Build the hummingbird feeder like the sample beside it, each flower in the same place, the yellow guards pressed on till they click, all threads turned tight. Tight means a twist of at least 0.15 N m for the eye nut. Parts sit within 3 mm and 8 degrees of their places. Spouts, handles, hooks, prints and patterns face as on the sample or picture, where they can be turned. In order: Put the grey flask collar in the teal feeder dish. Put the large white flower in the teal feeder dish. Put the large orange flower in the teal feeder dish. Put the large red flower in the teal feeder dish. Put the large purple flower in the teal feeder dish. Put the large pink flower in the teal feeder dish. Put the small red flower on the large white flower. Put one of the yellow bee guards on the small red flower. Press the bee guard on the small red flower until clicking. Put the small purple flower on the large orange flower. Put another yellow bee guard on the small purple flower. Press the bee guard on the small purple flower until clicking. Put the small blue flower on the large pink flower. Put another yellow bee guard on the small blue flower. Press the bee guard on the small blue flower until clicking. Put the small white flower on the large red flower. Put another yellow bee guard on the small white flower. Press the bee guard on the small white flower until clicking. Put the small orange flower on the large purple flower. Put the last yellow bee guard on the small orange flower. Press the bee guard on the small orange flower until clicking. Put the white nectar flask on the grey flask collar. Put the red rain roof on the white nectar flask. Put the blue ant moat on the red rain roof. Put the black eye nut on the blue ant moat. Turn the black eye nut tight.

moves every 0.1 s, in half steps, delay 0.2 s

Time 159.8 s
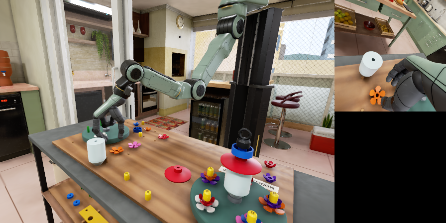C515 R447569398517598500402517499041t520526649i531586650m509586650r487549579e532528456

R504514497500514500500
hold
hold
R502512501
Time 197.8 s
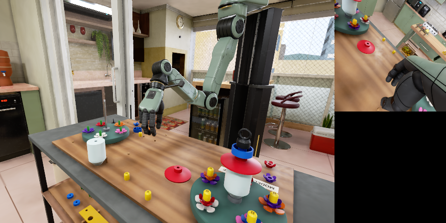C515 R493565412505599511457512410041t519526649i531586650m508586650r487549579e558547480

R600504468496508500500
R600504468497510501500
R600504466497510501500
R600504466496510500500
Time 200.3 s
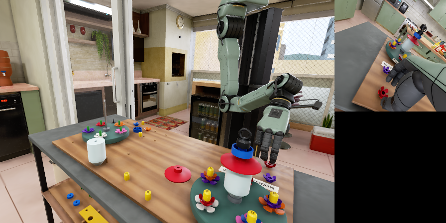C515 R590572379500600500429500430041t519526649i531586650m508586650r487549579e587550479

R499528502t500502500i500498500m500498500
R500518500t500506500i500494500m500495500
Rm500495500
R500502500t500505500i500494500m500495500
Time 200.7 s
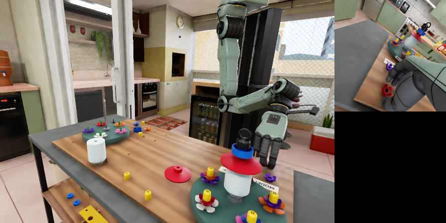C515 R590579379501600500430500429040t519527649i531585650m508585650r487549579e586550482

Rt500505500i500494500m500495500
Rt500499500i500499500m500498500
Rt500504499i499498499m500499499
Rt501509498i499497499m500498499r500500497
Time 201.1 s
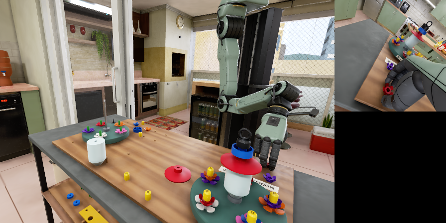C515 R590579379501600500430500429030t519530649i531579651m508580650r487549579e586550482

Rt501513497i499495498m500496498r500500496
R499496502t501511498
R489480503t501511498i499494499m500495499r500500497
R474464507500504500500i499494499m500495499r500500497
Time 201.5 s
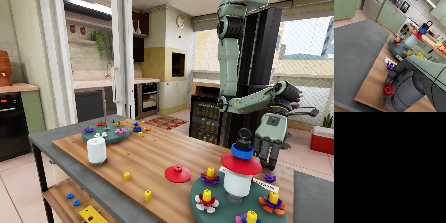C515 R590579379501600500430500429029t519532649i531579650m508580650r487549576e586550482

R444466512502508501500r500500497
R417476518502512501500r500501497
R403484522500512500500r500501497
R401488523499514502500
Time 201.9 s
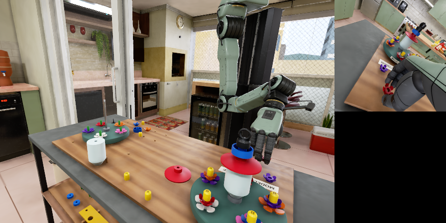C515 R581573381500600500427500432029t519532649i531579650m508580650r487549573e585550482

R398488524499514502500r500501497
R398490524499514502500
R396490523501514503500
R396490523502514501500r500502499
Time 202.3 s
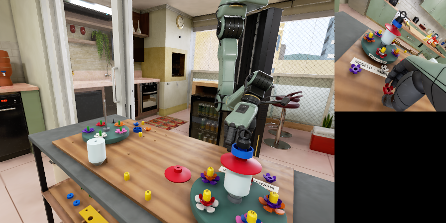C515 R559570386501600499420500440029t519532649i531579650m508580650r487550569e581551485

R396490523500514500500
R396490523501514503500
R398490524501514503500
R399490522499516502500
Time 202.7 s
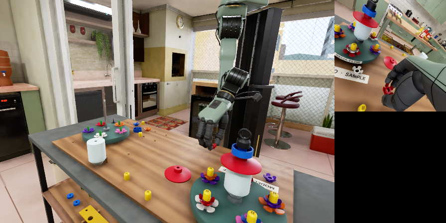C515 R536568392502600500414501449029t519532649i531579650m508580650r487552568e578551484

R397490522499516502500
R396490523501514503500
R396490523501514503500
R396490523501514503500
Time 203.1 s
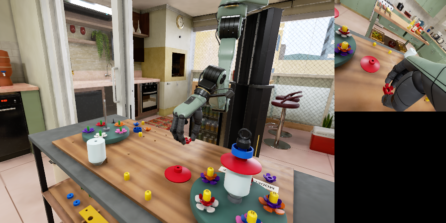C515 R513566397501600500409501459029t519532649i531579650m508580650r487552568e572550480

R397490522501514503500
R397490522499514502500
R396490523499514502500
R398488524501514503500
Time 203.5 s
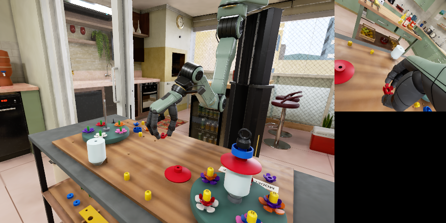C515 R487563403501600500405501470029t519532649i531579650m508580650r487552568e562547474

R399488522501514503500
R397490522499514502500
R397490522499514502500
R397490522501514503500
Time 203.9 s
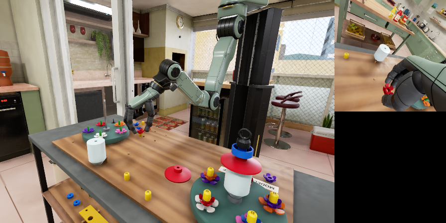C515 R467561408501600500402501479029t519532649i531579650m508580650r487552568e550542470

R399490522501514503500
R404490521499514502500
R415492517499512502500
R427494515501510503500
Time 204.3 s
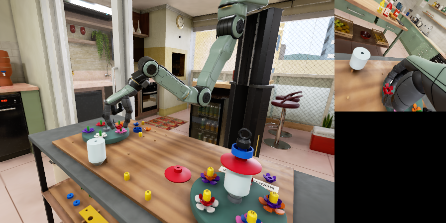C515 R445559413501600500401501489029t519532649i531579650m508580650r487552568e536535466

R445498510501508503500
R461504505
R479504503499502502500
hold
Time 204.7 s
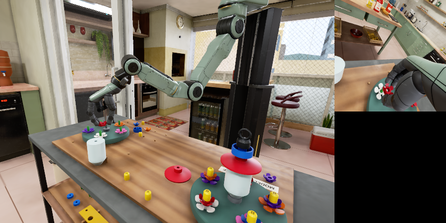C515 R430559416501600500400501496029t519532649i531579650m508580650r487552568e528530465

hold
R501500498
hold
hold
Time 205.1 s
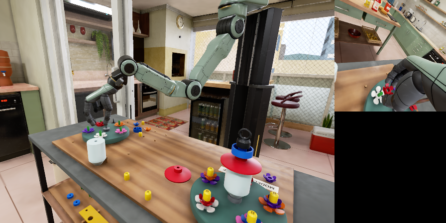C515 R428559416500600500400500496029t519532649i531579650m508580650r487552568e528529465

R501512498
R502524496
R502524496
R501518498
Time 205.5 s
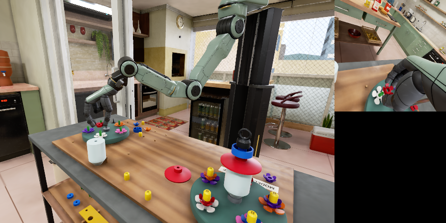C515 R428562416500600500400500497029t519532649i531579650m508580650r487552568e528530465

R500514500
R500510500
R500506500
R503506499
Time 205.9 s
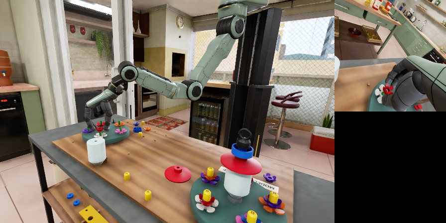C515 R428565416500600500400500496029t519532649i531579650m508580650r487552568e529530465

R501510498
R500516500
R500518500
R500516500
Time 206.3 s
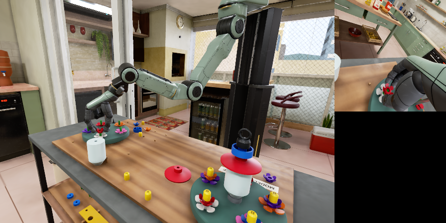C515 R428567416500600500400500496029t519532649i531579650m508580650r487552568e529531465

R500510500
hold
hold
Rt500505499i500497499m500497499
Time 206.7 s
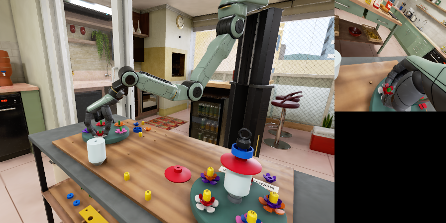C515 R428570416500600500400500496029t519532649i531579650m508580650r487552568e530531465

R500500500t500499500i500499500m500499500
Ri500501500m500501500
hold
Rt501500500i500502500m500502500
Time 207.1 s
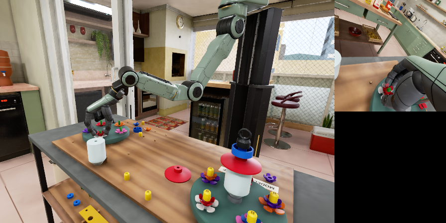C515 R428570416500600500400500496031t519530649i531580650m508580650r487552568e530531465

Rt500499500m500502500
Rt500496500i500504500m500505500
Rt500495500m500505500
Rt500497500m500505500
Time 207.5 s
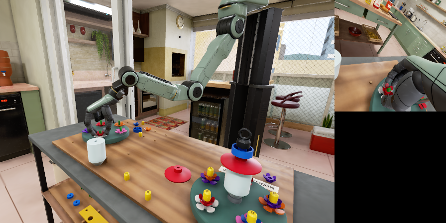C515 R428570416500600500400500496035t519529649i531582650m508583650r487552568e530531465

Rm500501500r500498503
Rt500501500m500499500r500497507
R500498500m500498500r500497508
R503486499r500498507
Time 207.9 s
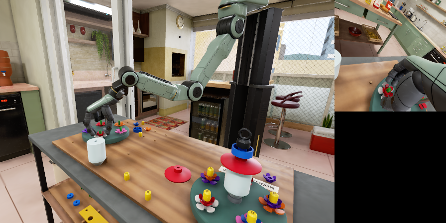C515 R428570416500600500400500496041t519526649i531585650m508586650r487550571e530531465

R506466496t500501500r500499505
R526462484500498500500
R554474469500496500500r500500502
R575492455502494501500t500504500i500495500m500496500
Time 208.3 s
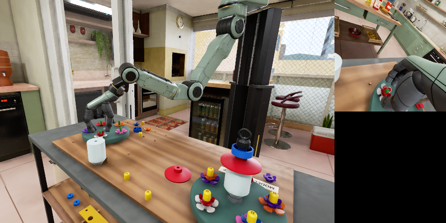C515 R431564414500600499400500496039t519527649i531585650m508585650r487548579e530531465

R582502445501494498500t500506500i500494500m500495500
R579506437501494498500m500495500
R572508429501492498500t500505499i499497499m500498499
R564506423500492500500t500501500i500499500m500499500
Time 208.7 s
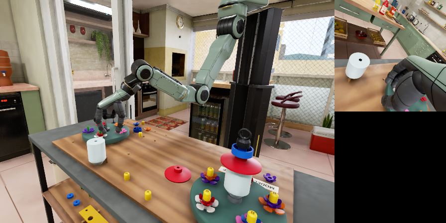C515 R448563402500600500400500492029t520532649i531579650m508580650r487548579e540535462

R560506418500494500500m500499500
R557506415499494497500
R555506414499494497500
R553506413500492500500
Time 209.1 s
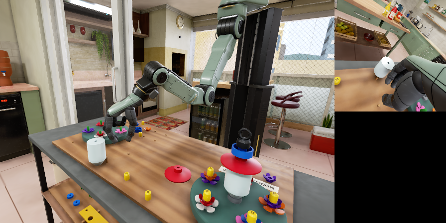C515 R463565382500600500401500486027t519533649i531578650m508579650r487548579e545534455

R553506415500492500500
R551504414498494499500
R552506412498494499500
R551506414500492500500
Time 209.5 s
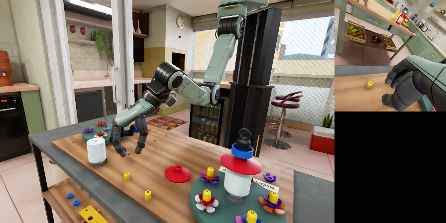C515 R473566365500600500402500481027t519533649i531578650m508579650r487548579e548530445

R549506417500492500500
R545508424497494501500
R540510435497496501500
R529512452498496499500
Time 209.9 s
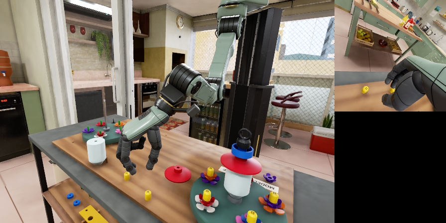C515 R485568345500600501403500476027t520533649i531578650m508579650r487548579e551523434

R518518469
R507518486
R503510495
hold
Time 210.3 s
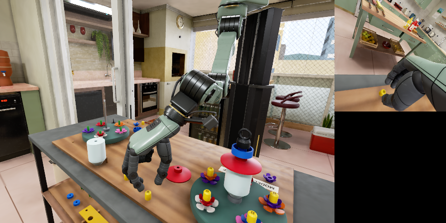C515 R489572339500600500403500474027t519533649i531578650m508579650r487548579e552519429

hold
hold
R498506504500490500500
R497516505500482500500t500503500i500497500m500498500
R497528505500486500500t500506500i500494500m500495500
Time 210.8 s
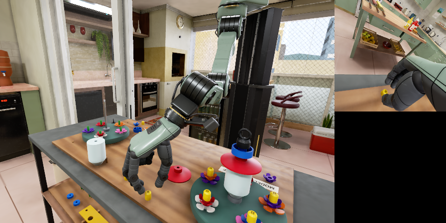C515 R489572339500600500404500473027t519533649i531578650m508579650r487548579e552520430

R497532501i500494500m500495500
R500526500t500505500i500493500m500495500
Rt500505500i500494500m500495500
R500502500t500505500i499493500m500495500
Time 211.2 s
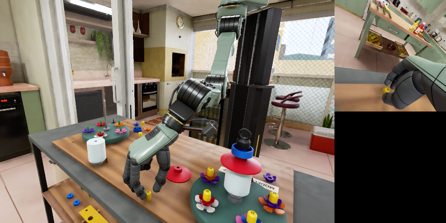C515 R489578339500600500406500466015t520539649i531572650m508573650r487548579e551521432

Rt500505500i499493500m500495500
Rt500502499i499498499m500499499
Rt500506498i499497498m500498499r500500499
Rt501510497i499497498m500497498r500500496
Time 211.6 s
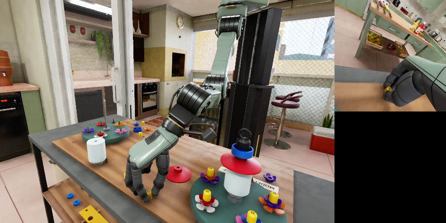C515 R489578339500600500406500466008t520541650i531567651m508569650r487548579e551521432

Rt501509497
R499496502i499495499r500500496
R495480509r500500497
R490466520500498500500m499496498r500500497
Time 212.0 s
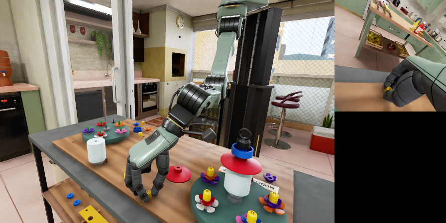C515 R489579339500600500406500466007t519543649i531567650m508570650r487548576e551522432

R477464545500494500500r500501497
R467470569500490500500r500501497
R460478583500488500500
R455482587500488500500r500501497
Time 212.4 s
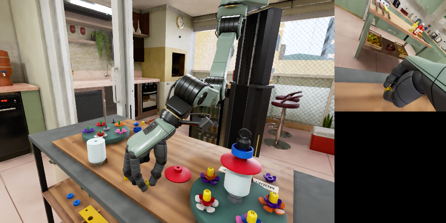C515 R485572346500600500407500463007t519543648i531567651m508569649r487549572e551527439

R455484589500488500500
R454486586501488498500
R450486585503488499500m500497499r500502498
R446486585502490501500
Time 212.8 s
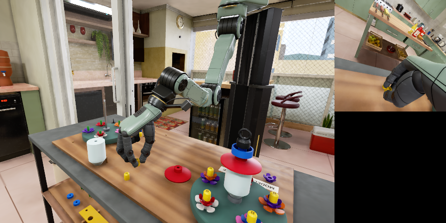C515 R475568366500600499411499454007t519543648i531567651m508569649r487550569e548535452

R440486582500490500500
R438486578501488498500
R435484575500488500500
R431484573502488501500
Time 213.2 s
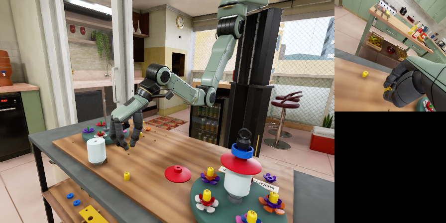C515 R463565384500600500415500447007t519543648i531567651m508570650r487552567e543537462

R429484569502488501500
R426484566500490500500
R428488562500490500500
R430488558500490500500
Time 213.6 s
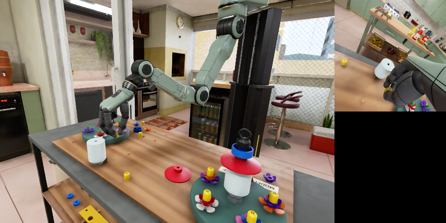C515 R447561400500600500421500439007t519543648i531567651m508570650r487552567e534534467

R440490552500490500500
R449490543500492500500
R463496533500494500500
R475502523
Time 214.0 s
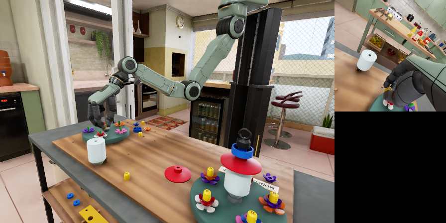C515 R433559412500600500426500433007t519543648i531567651m508570650r487552567e524530471

R485504512
hold
R500500500
hold
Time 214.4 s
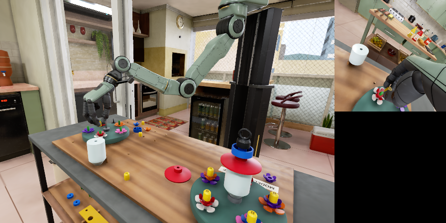C515 R428559417500600500427500431007t519543648i531567651m508570650r487552567e522528473

hold
hold
R504512497
R507522495
R505522496
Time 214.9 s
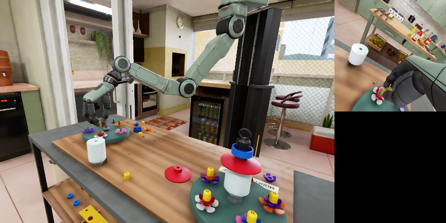C515 R428560416500600500427500431007t519543648i531567651m508570650r487552567e522528473

R501516498
R500514500
R500516500
R500512500
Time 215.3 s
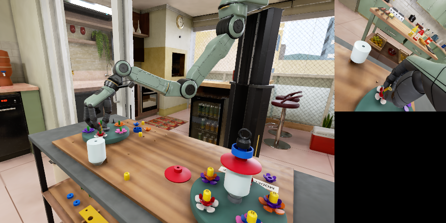C515 R429565416500600500427500431007t519543648i531567651m508570650r487552567e523529473

R500508500
R500504500
hold
hold
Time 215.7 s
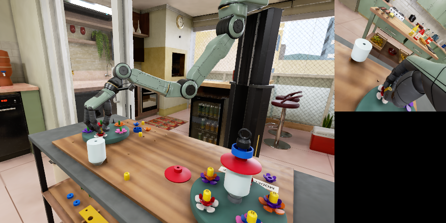C515 R429566416500600500427500431007t519543648i531567651m508570650r487552567e524530473

Rt500505499i500496498m500497499
Rt500502500i500499500m500499500
Rt500499500i500501500m500501500
hold
Ri499501500m500501500
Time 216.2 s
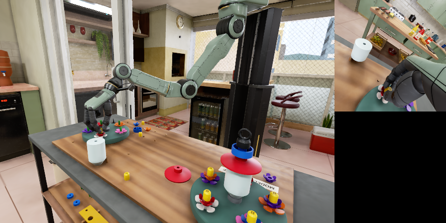C515 R429566416500600500427500431008t519542649i531567651m508570650r487552567e524530473

Rt500499500i500502500m500501500
Rt500497500i500504500m500504500
Rt500495500i500508500m500506500r500498504
Ri500507499r500497507
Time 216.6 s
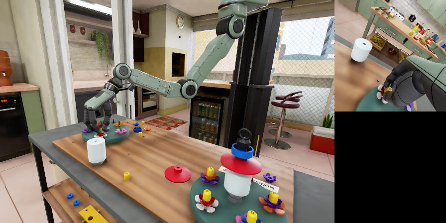C515 R429566416500600500427500431011t519541649i531569651m508571650r487552567e524530473

Rt501499500i500504499m500501500r500497508
Rr500499507
R500498500r500500505
R500494500r500500504
